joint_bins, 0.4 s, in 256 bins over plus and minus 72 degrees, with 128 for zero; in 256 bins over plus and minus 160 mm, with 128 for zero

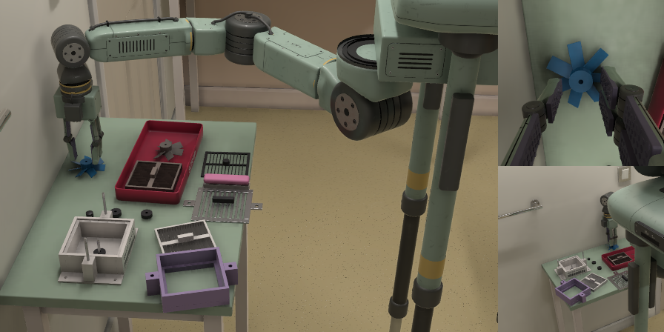R joints 53 90 -86 78 89 -94 -65, 811 -143 779, 0 0 -100, -100 -1 0, 39. Torso joints 580. Base. Camera 328 1284 1690, 8 -84 -54, -100 -9 0

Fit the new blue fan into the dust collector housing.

128 127 127 129 126 130 128 38 127 128 128 128
